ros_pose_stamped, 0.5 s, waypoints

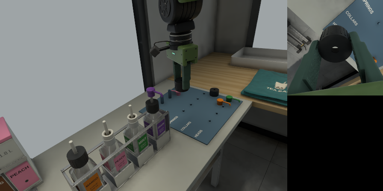R 829 -105 238, 0 0 -100, 98 -22 0, 45. Base. Camera 440 238 500, 78 -39 -49, -51 -85 -13
pose: {position: {x: 0.8287, y: -0.1049, z: 0.2379}, orientation: {x: 0.780, y: 0.626, z: -0.002, w: 0.001}}
gripper: {position: 0.0447}
base: {forward: 0.0000, left: 0.0000, turn_left: 0.000}

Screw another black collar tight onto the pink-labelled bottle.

pose: {position: {x: 0.8300, y: -0.0043, z: 0.2866}, orientation: {x: 0.494, y: 0.870, z: -0.003, w: -0.003}}
gripper: {position: 0.0370}
